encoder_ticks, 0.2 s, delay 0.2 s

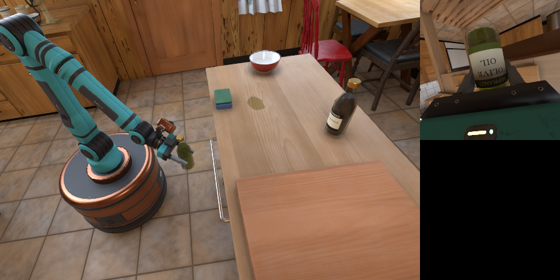R joints -15 -4 144 -5 -25 4, 635 164 755, 87 27 -42, -30 95 1, 59. Camera 1148 -213 1480, -49 50 -72, 78 62 -10
1876,1999,3682,1991,1766,2094,59

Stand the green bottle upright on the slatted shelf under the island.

1920,2166,3653,1951,1628,2103,49
